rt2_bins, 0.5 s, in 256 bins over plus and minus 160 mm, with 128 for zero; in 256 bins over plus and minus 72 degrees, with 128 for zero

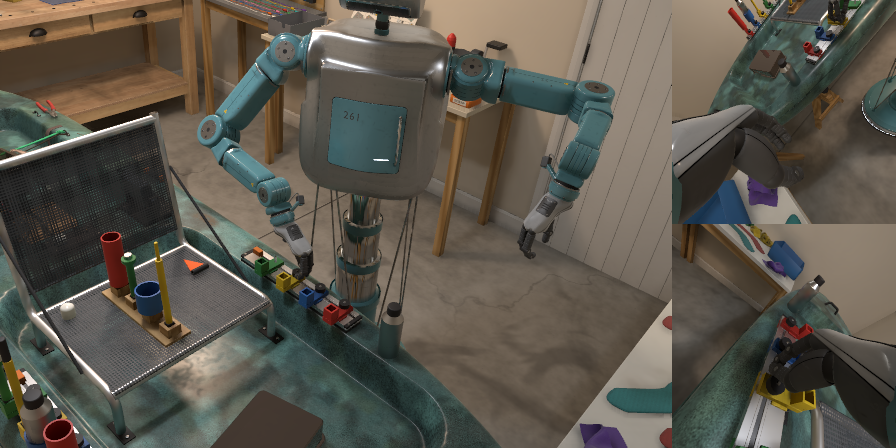R 363 -105 33, 1 1 -100, 65 76 2, 0, tips 31 53 119, 30 58 126, 3 56 124. L 364 460 247, -24 20 -95, -73 61 31, 40, tips 15 -19 124, 24 -74 125, 6 -74 126. Base. Camera 1637 217 1066, -82 -15 -55, -22 97 6

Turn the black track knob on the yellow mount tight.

0 127 129 128 128 129 157 208 124 91 142 132 152 135 128 147 135 128 128 128 128 128 128 149 128 128 128 128 128 128 128 128 128 128 128 128
